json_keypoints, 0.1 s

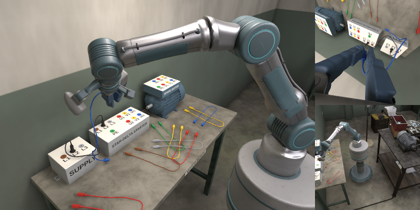R 414 526 353, 53 -23 -81, -17 91 -37, 11. Base. Camera -196 765 731, 70 -50 -52, -56 -83 4
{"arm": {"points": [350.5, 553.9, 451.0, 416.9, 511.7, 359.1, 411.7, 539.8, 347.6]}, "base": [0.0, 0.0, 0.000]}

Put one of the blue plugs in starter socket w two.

{"arm": {"points": [357.3, 547.9, 494.2, 412.5, 518.1, 391.4, 412.4, 538.0, 387.6]}}
